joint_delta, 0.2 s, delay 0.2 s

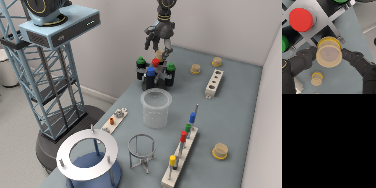R joints -15 32 13 121 -14 30 -111, 548 240 167, -2 -1 -100, -87 50 1, 40, tips 0 -33 175, 30 94 176, 0 31 177, -30 94 176. Torso joints 608. Base. Camera 977 -676 746, -39 65 -65, 86 51 0

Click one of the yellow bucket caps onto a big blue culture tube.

R495519494498493485506485t500530489i500500500m500454478r500500500 T499 B500500500
